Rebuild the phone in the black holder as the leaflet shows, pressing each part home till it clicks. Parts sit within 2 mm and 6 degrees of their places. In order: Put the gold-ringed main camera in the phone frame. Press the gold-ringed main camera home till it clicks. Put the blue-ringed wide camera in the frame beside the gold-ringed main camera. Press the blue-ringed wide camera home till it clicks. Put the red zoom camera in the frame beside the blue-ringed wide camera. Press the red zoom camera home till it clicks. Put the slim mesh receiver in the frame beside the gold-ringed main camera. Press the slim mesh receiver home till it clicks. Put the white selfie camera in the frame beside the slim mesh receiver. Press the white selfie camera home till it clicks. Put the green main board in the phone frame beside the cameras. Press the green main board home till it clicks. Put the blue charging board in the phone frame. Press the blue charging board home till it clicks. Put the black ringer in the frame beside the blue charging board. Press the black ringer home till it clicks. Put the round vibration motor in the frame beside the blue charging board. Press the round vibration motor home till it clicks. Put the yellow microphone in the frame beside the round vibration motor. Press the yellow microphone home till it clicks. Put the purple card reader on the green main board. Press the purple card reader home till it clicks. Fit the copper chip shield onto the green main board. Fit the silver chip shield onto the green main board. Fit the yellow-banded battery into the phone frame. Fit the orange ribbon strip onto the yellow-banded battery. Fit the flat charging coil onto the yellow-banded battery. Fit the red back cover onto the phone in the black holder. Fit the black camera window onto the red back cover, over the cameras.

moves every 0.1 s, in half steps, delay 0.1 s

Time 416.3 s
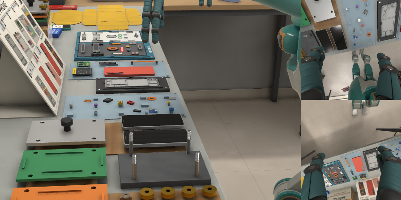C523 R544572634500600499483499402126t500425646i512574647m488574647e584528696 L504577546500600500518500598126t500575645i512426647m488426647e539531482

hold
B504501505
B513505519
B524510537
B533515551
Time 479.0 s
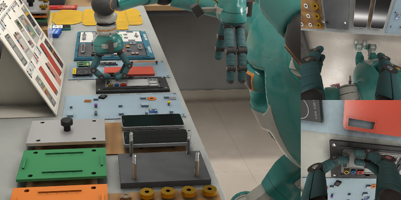C523 R471630605507600501596493528009t500488625i512514631m488514631e511574666 L541583499500600500489500599126t500575645i512426647m488426647e563550432

Rt500487513
R507540505t500486514
Rt500484514
Rt500483515
Rt500482515
Rt500481515
R507528505t500481515
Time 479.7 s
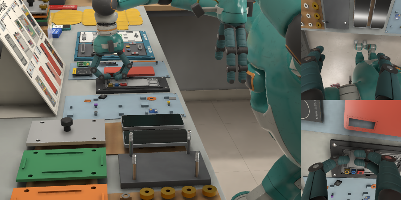C523 R471630605506600500596494528008t500489626i512514631m488514631e511574666 L541583499500600500489500599126t500575645i512426647m488426647e563550432

R507502503t500480514
R502490498501500496500t500481513e497490495
R492490490499500504500t500483509e496488493
R488490484498498509500t500488505
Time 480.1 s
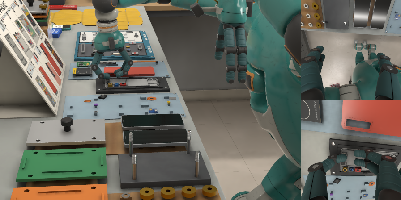C523 R472628605508600501596492528017t500480635i512514631m488514631e511573666 L541583499500600500489500599126t500575645i512426647m488426647e563550432

R488488482496498511500t500495501
R491486488498500509500t500511492
R494488493499500506500t500514491
R497494497t500512492
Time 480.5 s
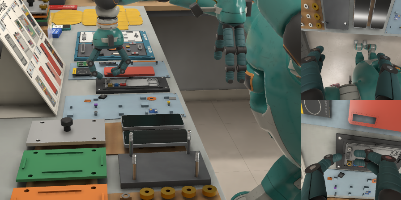C523 R470625602501600499596500528025t500472638i512514631m488514631e510571665 L541583499500600500489500599126t500575645i512426647m488426647e563550432

hold
hold
R500500500t500501499
hold
hold
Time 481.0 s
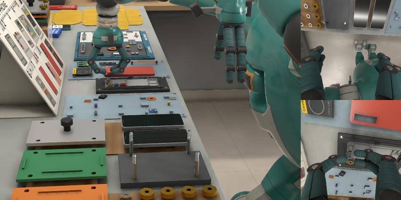C523 R469624601499600499596501528013t500484630i512514631m488514631e510571665 L541583499500600500489500599126t500575645i512426647m488426647e563550432

R499502504500492500500
R498506509500482500500
R495508513500470500500
R493510516500460500500
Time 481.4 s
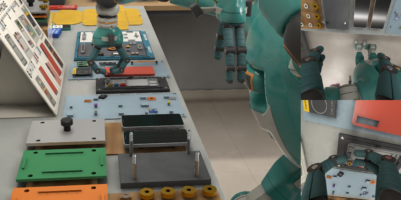C523 R469625603499600499593501538013t500485629i512514631m488514631e511571666 L541583499500600500489500599126t500575645i512426647m488426647e563550432

R493512516500464500500
R494514511500474500500
R497516507500486500500
R500516502
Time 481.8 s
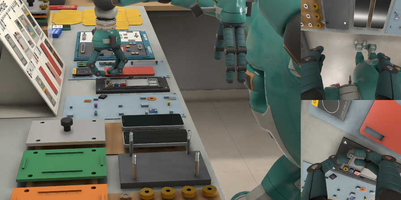C523 R468627605500600499581501558013t500485629i512514631m488514631e512573667 L541583499500600500489500599126t500575645i512426647m488426647e563550432

R502512500
R500508500
R500506500
hold
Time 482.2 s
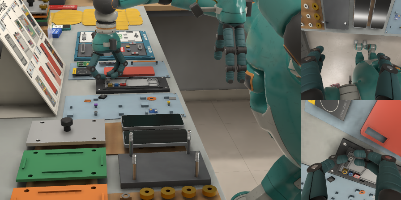C523 R468630606499600499581501559013t500485629i512514631m488514631e512574667 L541583499500600500489500599126t500575645i512426647m488426647e563550432

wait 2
Rt500505500i500495500m500495500
hold
Ri500495500m500495500
Rt500504500i500495500m500495500
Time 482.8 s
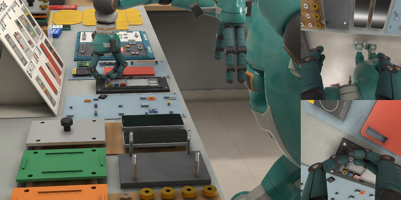C523 R468630606499600499581501559006t500488630i512511631m488512631e512574667 L541583499500600500489500599126t500575645i512426647m488426647e563550432

Rt500503500i500495500m500495500
R500502500t500499500i500498500m500499500
Rt500501498i500500499m500498498
hold
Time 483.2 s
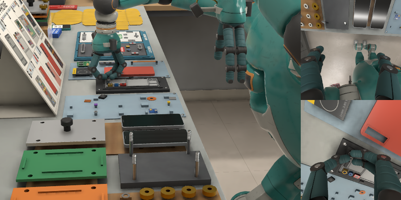C523 R468630606499600499581501559001t500489630i512506631m488509632e512574667 L541583499500600500489500599126t500575645i512426647m488426647e563550432

Rt500503498i500499499m500497498
hold
hold
R500498500500514500500
R502498500500528500500
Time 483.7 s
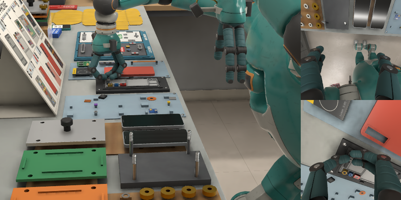C523 R468630606499600499581501559001t500489629i512506630m488509631e512574667 L541583499500600500489500599126t500575645i512426647m488426647e563550432

R502498500500534500500e502490502
R502500502500538498500
R500500502500538500500
R500502502500536500500
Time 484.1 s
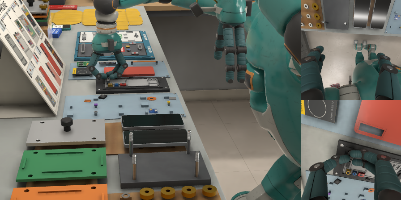C523 R468630606500600499593501537001t500489629i512506629m488509631e512573668 L541583499500600500489500599126t500575645i512426647m488426647e563550432

R500500500500522500500
hold
hold
R500500502500498500500
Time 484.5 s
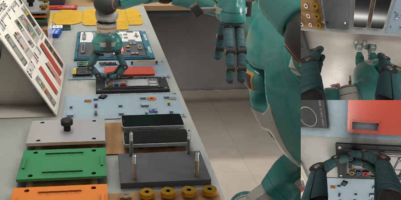C523 R468630606500600499598500521001t500489629i512506629m488509631e512573668 L541583499500600500489500599126t500575645i512426647m488426647e563550432

R501500504500496500500
hold
hold
hold
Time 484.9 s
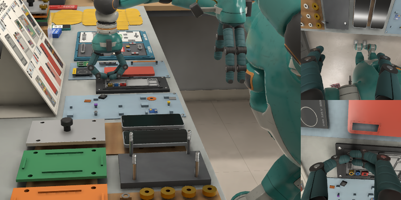C523 R468630606500600499597501523001t500489629i512506629m488509631e512573668 L541583499500600500489500599126t500575645i512426647m488426647e563550432

hold
hold
R500500502
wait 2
Rt500502499m500497499
Rt500501500m500499500
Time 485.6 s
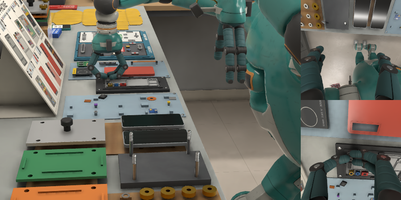C523 R468630606500600499597501523001t500489629i512506629m488509631e512573668 L541583499500600500489500599126t500575645i512426647m488426647e563550432

R502500502t500499500i500501500m500501500
Rt500498500i500503500m500503500
R500500500t500496500i500504500m500504500
Rt500496500i500507501m500504500
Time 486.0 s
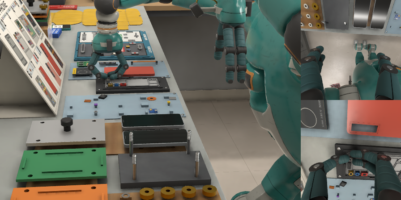C523 R469630607500600499597500522004t500488630i512507629m488511631e512573668 L541583499500600500489500599126t500575645i512426647m488426647e563550432

hold
hold
hold
Ri500501500
Ri500501500
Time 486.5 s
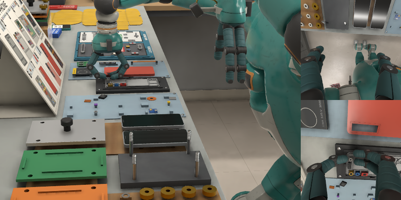C523 R468630606500600499597500523012t500484630i512514630m488514631e512573668 L541583499500600500489500599126t500575645i512426647m488426647e563550432

hold
R500498500
R500492500501500496500
R502488500502500491500
R513492495501500487500
R525500492503500485500
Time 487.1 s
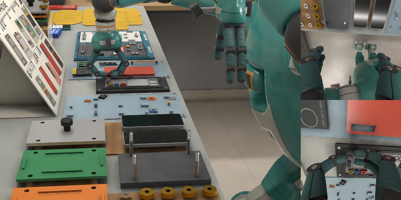C523 R469628606504600500597496523012t500484630i512514631m488514631e512573667 L541583499500600500489500599126t500575645i512426647m488426647e563550432

R518506496
R506508499
R500514500
R500520500
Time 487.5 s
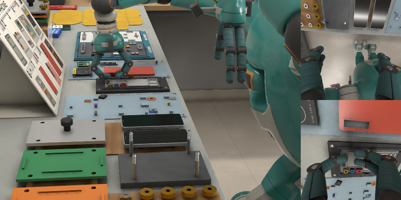C523 R472629606509600501597491522012t500485629i512514631m488514631e511573666 L541583499500600500489500599126t500575645i512426647m488426647e563550432

R502524502
R502526502t500498503
R505524503t500497505
R507524503t500496506
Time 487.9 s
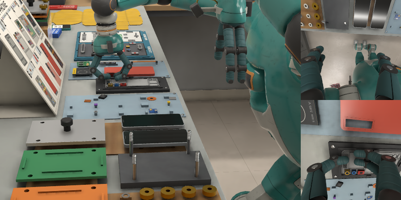C523 R471631605508600500597492522009t500488624i512514630m488514631e511574666 L541583499500600500489500599126t500575645i512426647m488426647e563550432

Rt500495507
Rt500494508
Rt500493509
Rt500493510
R507524503t500492511
R507530503t500491511
R507538503t500490511
Rt500489512
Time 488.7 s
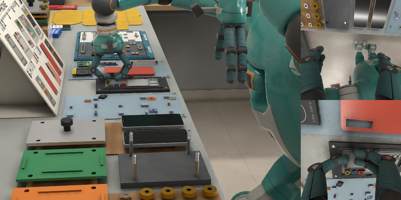C523 R471631605507600500597493522009t500488625i512514630m488514631e511574666 L541583499500600500489500599126t500575645i512426647m488426647e563550432

R509540502t500488513
Rt500487514
Rt500485515
Rt500484515
R509540504t500483515
R509536504t500481515
R509514502t500481515
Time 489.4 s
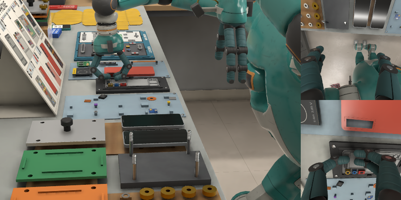C523 R471630605506600499597494522008t500489626i512514630m488514631e511574666 L541583499500600500489500599126t500575645i512426647m488426647e563550432

R506492501t500481514
R497488495500500500500t500482511e497490495
R489490488499500506500t500486507e500490498
R488490484498500511500t500493502e500492498
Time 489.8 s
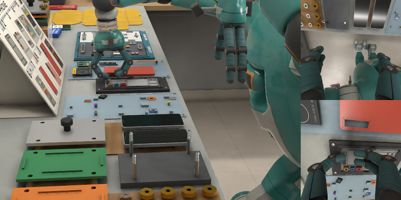C523 R472627605507600500597493522020t500477637i512514630m488514631e511573666 L541583499500600500489500599126t500575645i512426647m488426647e563550432

R488484484496500511500t500510493
R492486490497500507500t500514490
R495492495499500504500t500513491
R498496498500500502500
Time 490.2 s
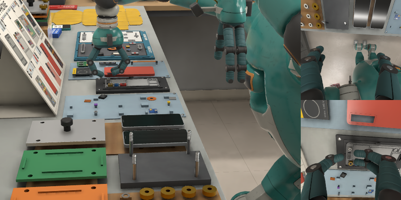C523 R469625602501600498597500522019t500478635i512514630m488514631e511571665 L541583499500600500489500599126t500575645i512426647m488426647e563550432

hold
hold
hold
R501500504500508500500
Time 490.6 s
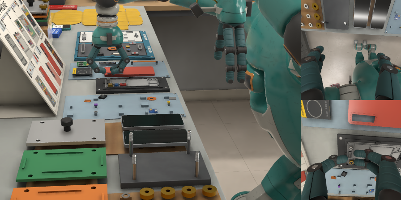C523 R469624602500600498597501522012t500485630i512514630m488514631e511571665 L541583499500600500489500599126t500575645i512426647m488426647e563550432

R501500506500518500500
R500502510500530500500
R501502512500538500500
R501502514500542500500
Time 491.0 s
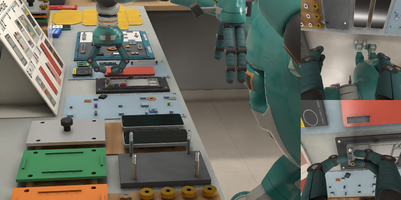C523 R469624603499600498600501505012t500485630i512514630m488514631e511571666 L541583499500600500489500599126t500575645i512426647m488426647e563550432

R501506514500540500500
R500514510500530500500
R501520506500520500500
R501520504
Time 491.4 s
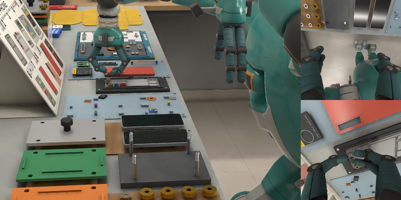C523 R469626606499600498598501479012t500485630i512514630m488514631e513571668 L541583499500600500489500599126t500575645i512426647m488426647e563550432

R500516502
R500512500500500500500e500496500
R500510500
hold
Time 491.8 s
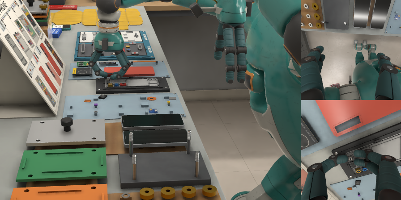C523 R469629606499600498597500477012t500485630i512514630m488514631e513572669 L541583499500600500489500599126t500575645i512426647m488426647e563550432

R500504500
hold
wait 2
Rt500504500i500495500m500494500
hold
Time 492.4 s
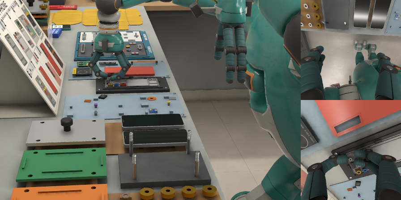C523 R469630606499600498597500477012t500485630i512514630m488514631e513572669 L541583499500600500489500599126t500575645i512426647m488426647e563550432

Rt500504500i500495500
Rt500504500i500495500m500494499
Rt500504500i500495500
Rt500499499i500495500m500499499
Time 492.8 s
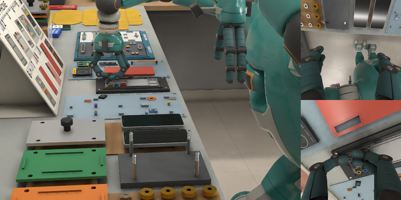C523 R469630606499600498597500477003t500488630i512509630m488509631e513572669 L541583499500600500489500599126t500575645i512426647m488426647e563550432

Rt500501498i500500499m500497498
Rt500502497i500501499
Rt500504498i500500499m500496498
hold
